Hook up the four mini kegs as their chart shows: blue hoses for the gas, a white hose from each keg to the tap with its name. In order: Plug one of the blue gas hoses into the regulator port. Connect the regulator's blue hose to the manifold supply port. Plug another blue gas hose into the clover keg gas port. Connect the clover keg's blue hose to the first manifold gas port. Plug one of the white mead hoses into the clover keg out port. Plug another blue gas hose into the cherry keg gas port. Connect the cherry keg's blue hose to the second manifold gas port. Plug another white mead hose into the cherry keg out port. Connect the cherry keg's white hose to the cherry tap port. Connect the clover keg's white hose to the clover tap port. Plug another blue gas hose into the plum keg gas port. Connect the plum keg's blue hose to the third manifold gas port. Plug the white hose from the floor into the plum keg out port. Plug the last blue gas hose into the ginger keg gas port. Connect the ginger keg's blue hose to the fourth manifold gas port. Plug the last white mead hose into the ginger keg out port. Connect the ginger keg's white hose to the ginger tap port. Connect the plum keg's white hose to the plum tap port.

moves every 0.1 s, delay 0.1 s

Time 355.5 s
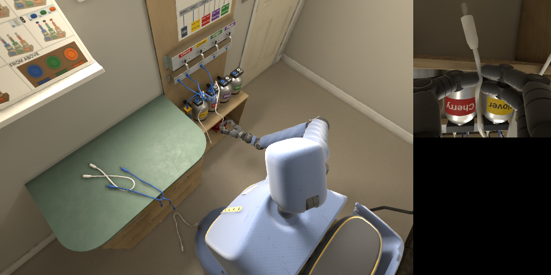C561 R544860480425525562436500423001t500484659i515507660m485508660e671749411

R512533487495500494500e496505499
R511533486494500493500
R510532487494500493500
R511532485494500493500
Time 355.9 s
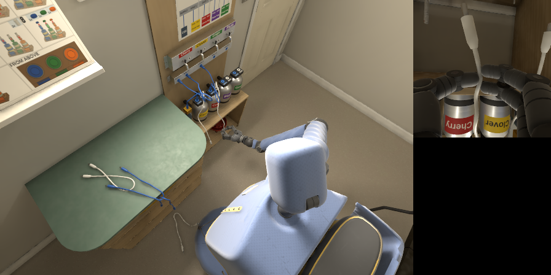C561 R549873475428535560436500423001t500484659i515507660m485508660e670751410

R510530487495501494500
R508523491496501495500
R499506500497500496500
R490488509
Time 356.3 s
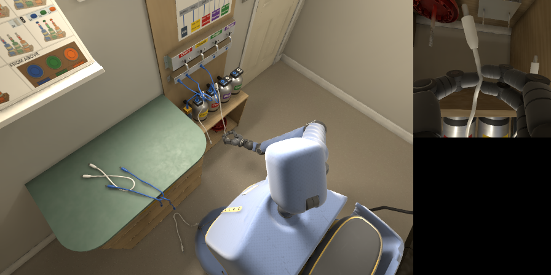C561 R553886471432545557436500423001t500484659i515507660m485508660e669753409

R483476516
R483473518
R483473518
R486477515
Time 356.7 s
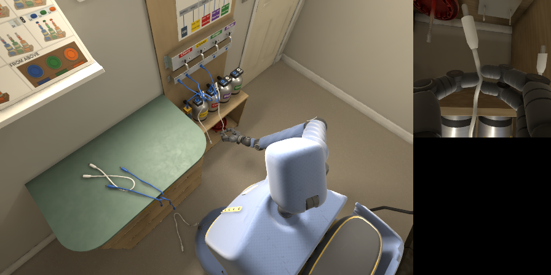C561 R547879476432547557436500423001t500484659i515507660m485508660e669750413

R491485508t500505496i500498497m500498497
R497493503t500496499i500510499m500509499
Rt500489500i500517500m500516500
Rt500488501i500517501m500517501
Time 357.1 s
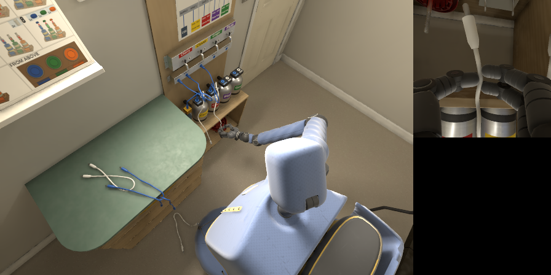C561 R543873480432547556436500423004t500484658i515510659m485510659e669747415

Rm500511501
Rt500497500i500504500
Ri500501500m500501500
hold
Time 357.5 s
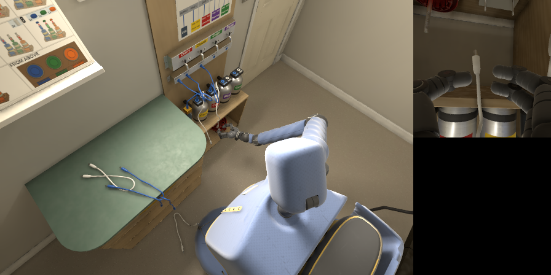C561 R543873480432547556436500423031t500472658i515526660m485526660e669747415

hold
R501497499
R504494496
R507490493
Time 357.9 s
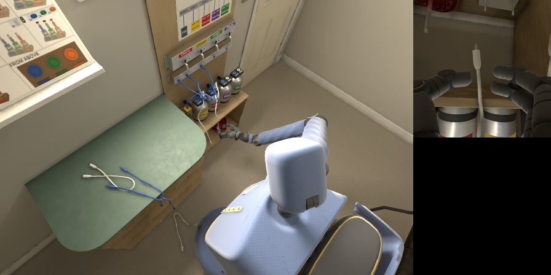C561 R544872480432547556436500423031t500472658i515526660m485526660e670746415

R512486488
R516482487500499500500
R519481491499493499500
R519483498498487497500
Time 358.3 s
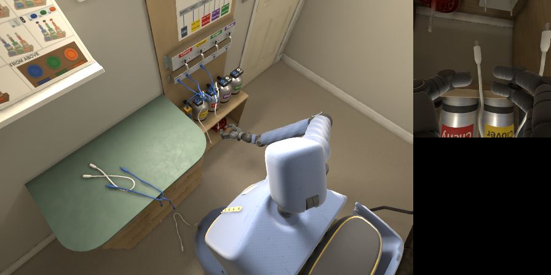C561 R548868476432547556436500423031t500472658i515526660m485526660e674741415

R517487505497483496500
R513491507497483496500
R508494505498489498500
hold
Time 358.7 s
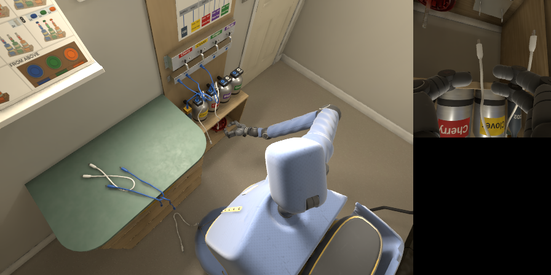C561 R555863477425552540453501412031t500472658i515526660m485526660e678728419

hold
hold
hold
hold
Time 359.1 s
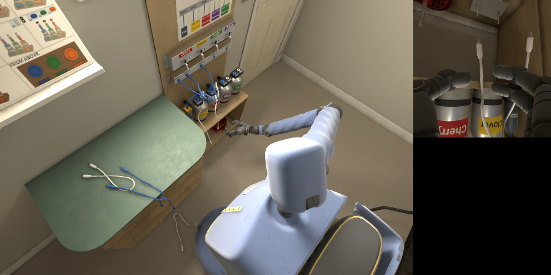C561 R555863477423553537457500410031t500472658i515526660m485526660e679726420

R499499500
hold
hold
hold
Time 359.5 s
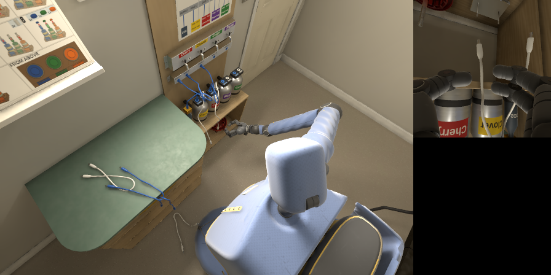C561 R555863477423553537457500410031t500472658i515526660m485526660e679726420

R497504502502500499500e493508502
R493512504504500499500e489516501
R487522507507499498500
R485527509509500497500
R486524508508500498500
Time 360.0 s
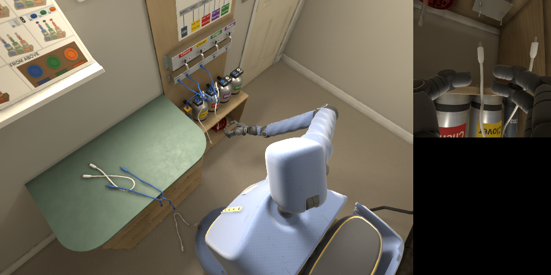C561 R552868479424552539457505410031t500472658i515526660m485526660e675732420

R490517505506500498500
R495508503
hold
hold
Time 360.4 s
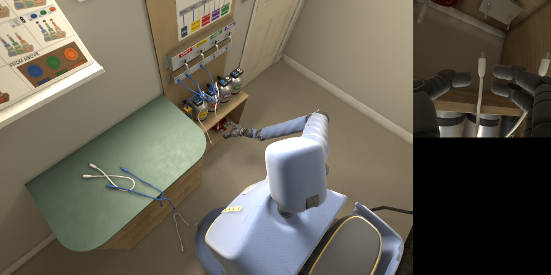C561 R548877482425550543458514410031t500472658i515526660m485526660e669742418

hold
R496500501t500501500m500499499
R492502503i500499500
R486504506t500501500m500499500
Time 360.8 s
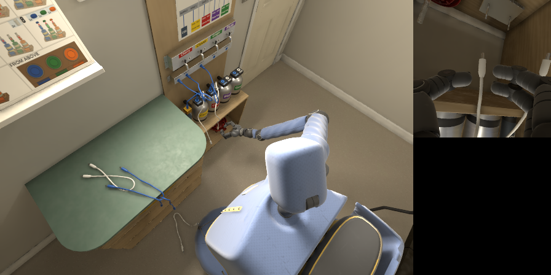C561 R547877483425550543458514410030t500473658i515526660m485526660e668743418

R484506509
R482507510501501500500
R482506509
R486504508
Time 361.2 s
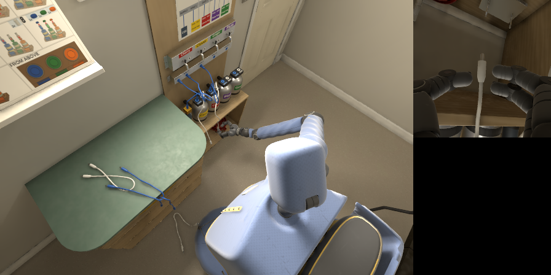C561 R540880486425549544457515411029t500473658i515525660m485525660e662749418

R489502505
R495500503
Rt500504500i500496500m500496500
Ri500495500m500495500
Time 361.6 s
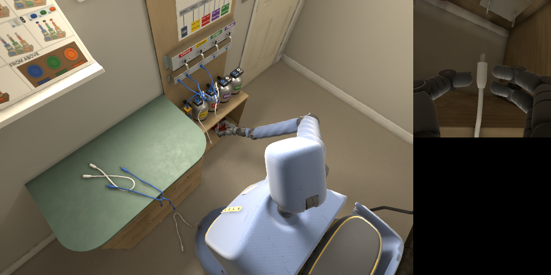C561 R536882488425549544457515411029t500474658i515525660m485525660e660751419

Rt500504500i500495500m500495500
Rt500503500i500495500m500495500
Rt500503500i500495500m500495500
Rt500503500i500495500m500495500
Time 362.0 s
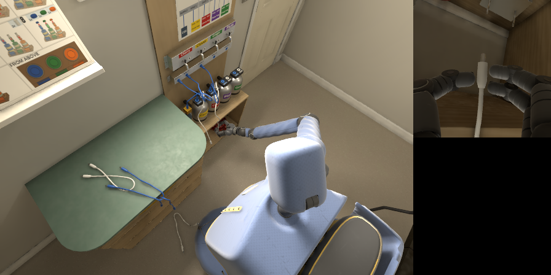C561 R536882488425550544457515411018t500478658i515518660m485519660e660751419

Rt500503500i500495500m500495500
Rt500504500i500495500m500495500
Rt500499500i500499500m500495500
Rm500495500
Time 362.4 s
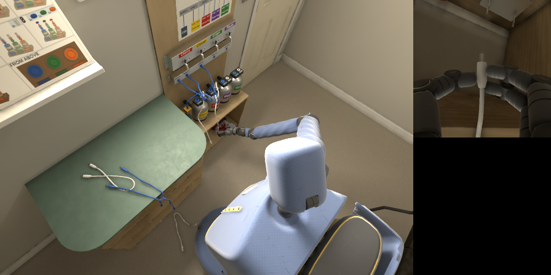C561 R536882488425550544457515411010t500481659i515514661m485513660e660751419

Rt500504498i500496498m500498498
Rt500512494i500491495m500494496
Rt500515492i500489494m500493494
Rt500513493i500489494m500491494
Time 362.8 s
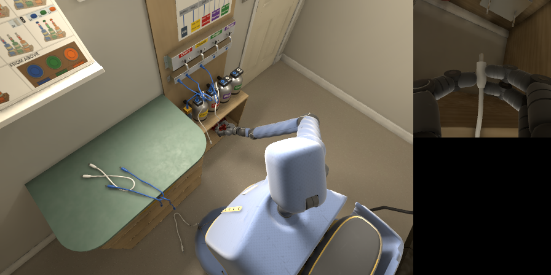C561 R536882488425550544457515411007t500483658i515513660m485511660e660750419

Rm500490495
hold
hold
hold
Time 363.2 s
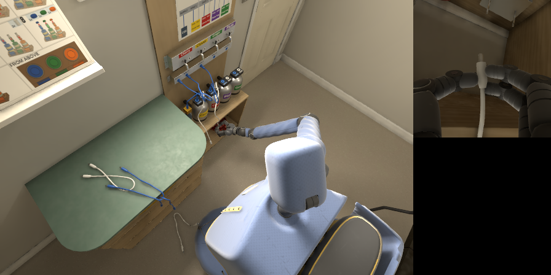C561 R536882488425550544457515411006t500483657i515513660m485511660e660750419

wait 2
R504496497
R508493495
R515487492
R521482490501498500500
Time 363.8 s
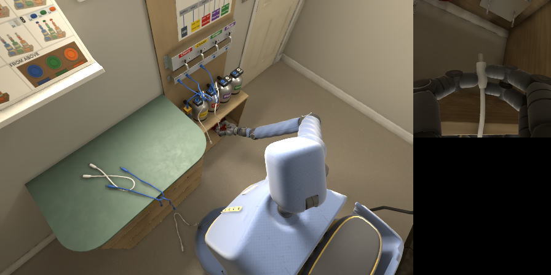C561 R540879487425550544457515411006t500483657i515513660m485511660e663748419

R527474489503494501500
R531466492506490502500t500512494i500488494
R535458495510484503500t500514493i500486493m500488494e522464505
R536451499514478505500t500515492i500485492m500487493
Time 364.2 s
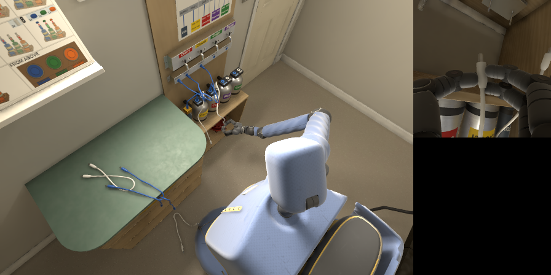C561 R550869484421546540465520408006t500484657i515513660m485511660e671738419

R537445502517475507500t500516491i500484491m500486492
R537444503519475509500
R534442506519478510500
R528442509519480511500
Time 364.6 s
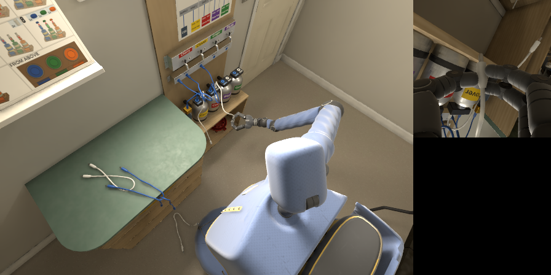C561 R566844485406529519495543410006t500484657i515513660m485511660e680720421

R520440513518483512500
R514440516517486512500
R510439518516489512500
R508438519515491512500
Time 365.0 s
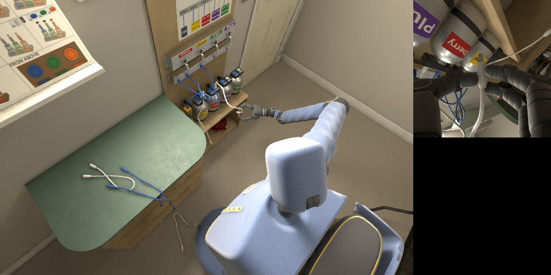C561 R573819491401511504504563423006t500484657i515513660m485511660e682715421

R507438519515492513500
R506438518515493514500
R503440517515494514500e488523501
R498440515514495513500
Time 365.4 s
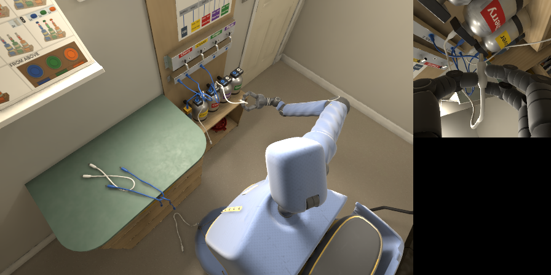C561 R576797498400496496500576435006t500484657i515513660m485511660e682715421

R486442510512496512500
R474445503510497510500
R461447497508498509500i500485492m500487493
R453449492506499507500
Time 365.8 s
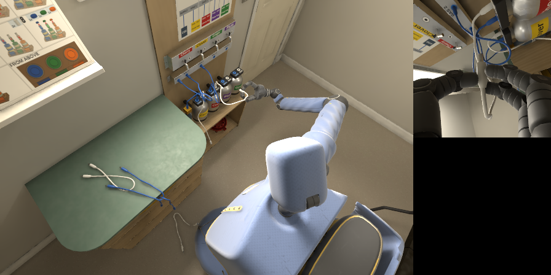C561 R569775501402484490491585448006t500484657i515513661m485511660e681714423

R448452490505499506500i500484491m500486492
R447452490505500505500t500517491
R447453490505500505500
R447453490505500505500
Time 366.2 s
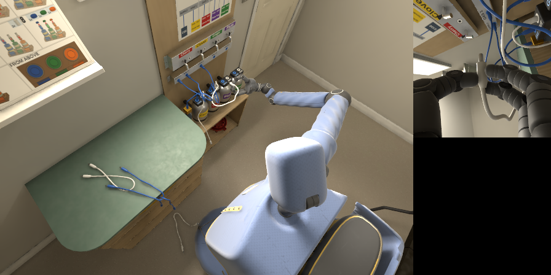C561 R545752496404475487483588455006t500484658i515514661m485511660e680706427

R447455491505500504500
R446457494504500503500
R445464503503500503500
R443472512502500502500
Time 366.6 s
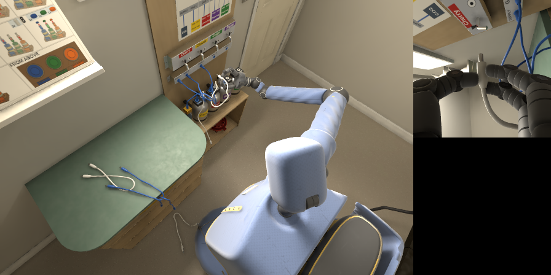C561 R523735494406469485478589460006t500484658i515514661m485511660e675706430

R442482523e461523521
R442488530
R445492532
R451494530500501499500
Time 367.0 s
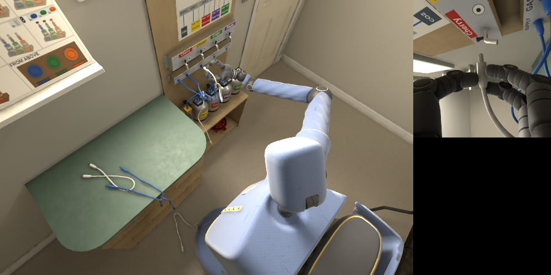C561 R500730505407468484477589461005t500484658i515514661m485511660e658716438

R462495525
R472497520
R483498513
R490498508
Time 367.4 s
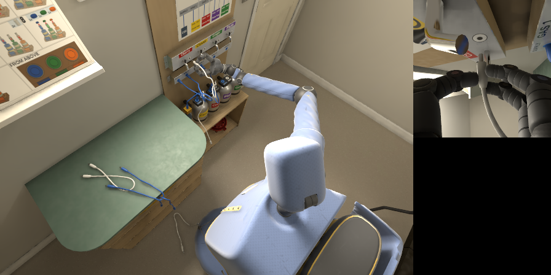C561 R488729513407468484477589461005t500484658i515514661m485511660e647720442

Rt500515491i500484491
Rt500514492i500485492m500488493
Rt500512493i500486493m500489494
Rt500512494i500487494
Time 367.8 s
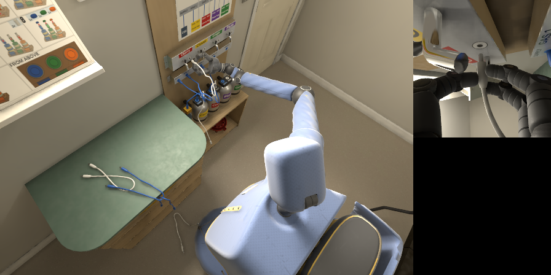C561 R486729514406469484477589461006t500484658i515514661m485511660e644720443

Ri500487493
hold
Rt500513493i500486493
Rt500514492i500485492m500487493
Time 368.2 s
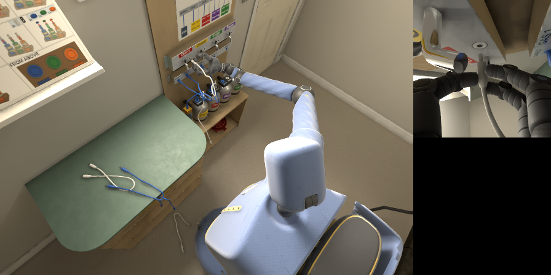C561 R486729514406469484477589461006t500484658i515513661m485511660e644720443

Rt500516490i500484490m500486492
Rt500516491i500484491
Rt500514492i500485492m500488493
Rt500513493i500486492m500489494
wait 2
Rt500512493i500487493
hold
R499498499500501500500t500513493
R499498500499502499500i500486492m500488494
R498498501
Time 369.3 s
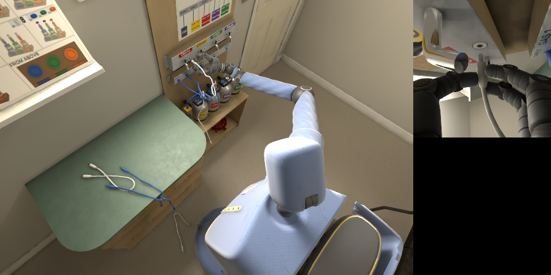C561 R486729515406469485477589461006t500484658i515513661m485511660e644720443

R498497502499502498500t500512493i500487493m500489494
R498498502499502498500
R499497502498503499500t500513493
R498498501499502499500
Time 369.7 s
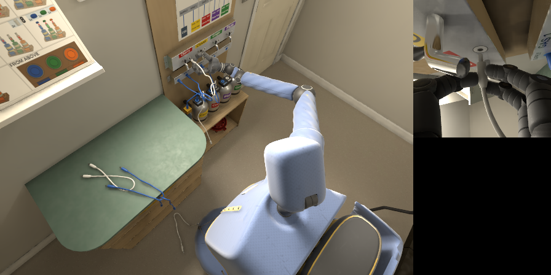C561 R485729516405471488478589460006t500484658i515513661m485511660e645719443

R497498502t500512493
R497498502
R497499501t500513493
R497498502t500515492i500485492m500487493
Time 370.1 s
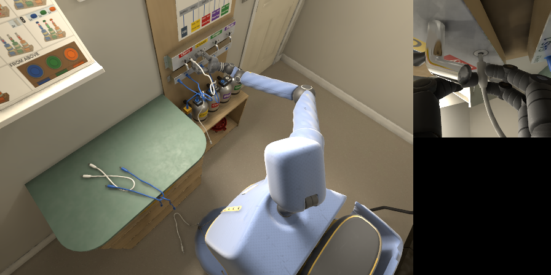C561 R484729517405471490478589460005t500484658i515513661m485511660e644719444

R497498501t500512493i500487493m500489494
R498497500t500514492i500485492m500488493
R498497499t500515491i500484491m500487492
Rt500517490i500483490m500485492
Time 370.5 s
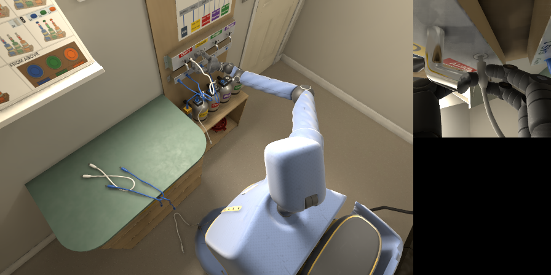C561 R483729518405471490478589460005t500484658i515513661m485511660e643719444

hold
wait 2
R497497500
R495497502
R494497502
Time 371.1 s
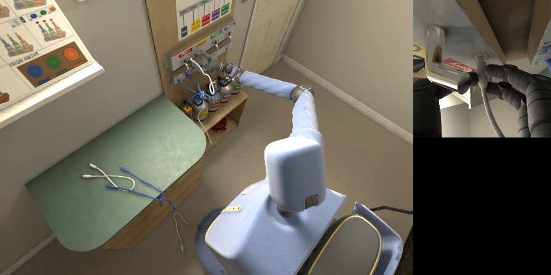C561 R483729519405471490478589460005t500484658i515514661m485510660e642720444

R493497502
R494497502
R493497502
R492497503
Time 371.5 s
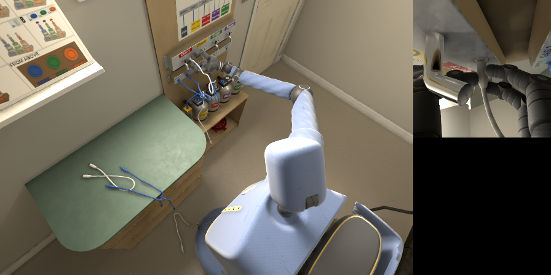C561 R482729519405471490478589460005t500484658i515514661m485510660e641720444

R492497504
R492497505
R493497504
hold
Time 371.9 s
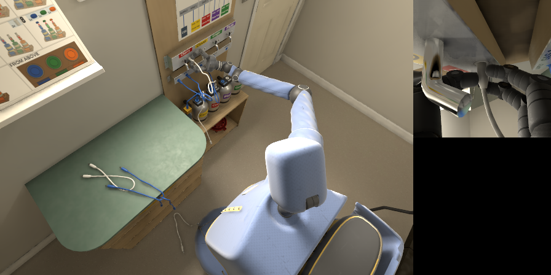C561 R481729520405472490478589460005t500485657i515514661m485510660e640720445

hold
hold
R496498502
R498498501t500516491
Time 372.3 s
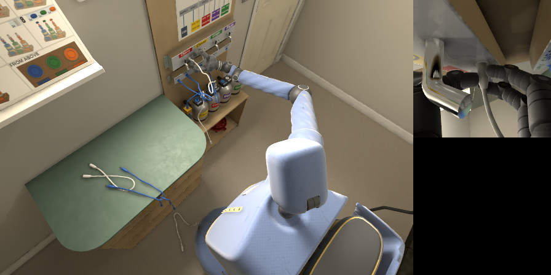C561 R481729520405472490478589460005t500485657i515514660m485510660e639720445

Rt500510495i500488494m500493495
Rt500499499i500500497m500505498
R497498500t500491502i500508500m500513500
R497498500t500490502i500510500m500514500
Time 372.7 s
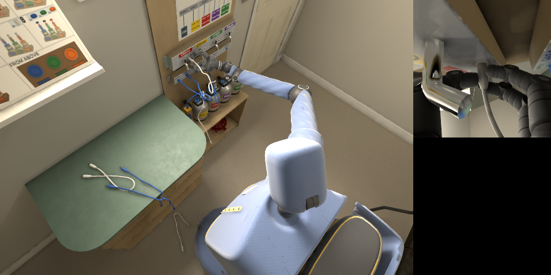C561 R480729521405472490478589460010t500482657i515516659m485515659e639720445

Rt500490502i500510501m500511501
Rt500496501i500506501m500504501
Rt500499500
Rt500498500i500503501m500502500
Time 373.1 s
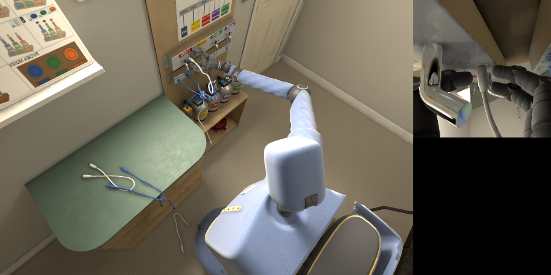C561 R480729521405472490478589460028t500474659i515525660m485524660e639720445

R503499498
R507500497i500501500
R513500496
R518501494
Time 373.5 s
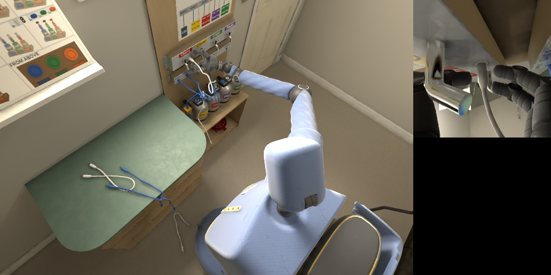C561 R483730521405472490478589460032t500472658i515526660m485526660e642720444

R525502493
R530502493
R537496494
R542491495
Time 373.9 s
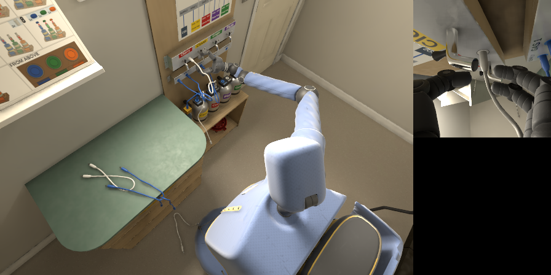C561 R495731519405472490478589460032t500472658i515526660m485526660e651718441

R549480499
R552473499
R552470494e532477487
R550471485500499501500e534473485
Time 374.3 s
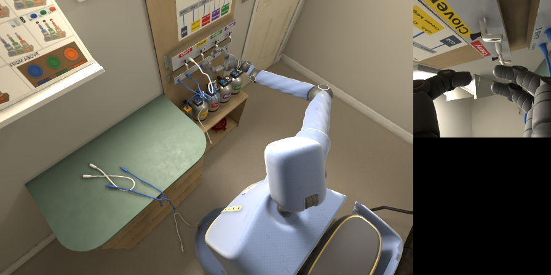C561 R514723519404472491478589460032t500472658i515526660m485526660e662711437

R547476473499499500500
R544483464499499499500t500501500i500499500m500499500
R539497459496499497500
R535512459492498494500
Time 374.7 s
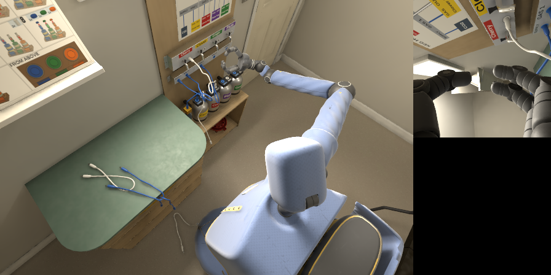C561 R535716506404474492480588457031t500473658i515526660m485526660e683691427

R530529460488498490500
R528540463485498487500
R527547463484498485500
R527549464484499485500
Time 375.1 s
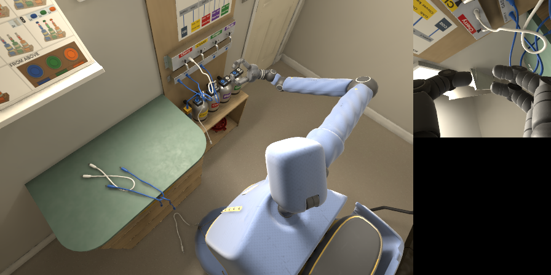C561 R548731491401490494496580440030t500473658i515525660m485525660e692675420

R526549463483501484500
R526548463483502484500
R525548464483502484500
R523550466484503485500
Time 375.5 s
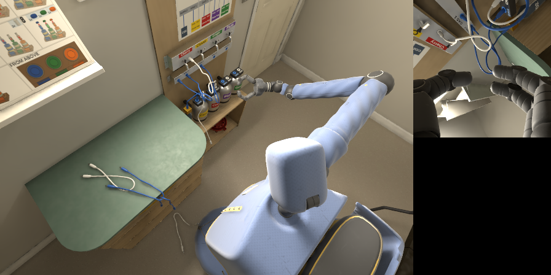C561 R559753477401511496510563423030t500473658i515525660m485525660e696662415

R516553469484504485500
R509557473485505485500
R500560477485506486500
R494563480486507486500
